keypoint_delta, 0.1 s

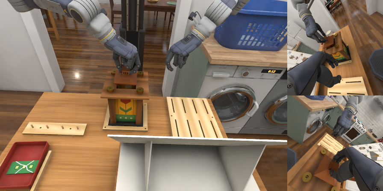R -45 343 525, 0 100 1, 100 0 1, 21, tips 15 28 124, 24 63 125, 6 64 125, -10 42 56, -22 42 51. L 156 360 595, 0 100 0, 94 0 35, 31, tips 15 -24 124, 24 -70 125, 6 -70 125, -10 -41 66, -22 -39 60. Base. Camera 577, 4 67 74, 100 -6 0

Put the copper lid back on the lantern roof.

R500511500515499499486499499t502520494i498488496m499490496r500500500l501499501 L499500501500499499500499499t501500500i500500500m501501499r500500500l500500500 B500500500
